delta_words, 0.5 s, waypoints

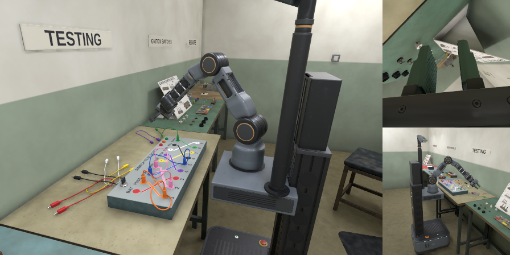R -162 403 1339, -26 57 78, -79 -59 16, 29. Base. Camera 532, 1 34 94, 100 -2 0

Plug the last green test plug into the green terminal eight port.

R left 33 down 34 away 46 tipaway 14 ccw 20 tipright 23 B500500500
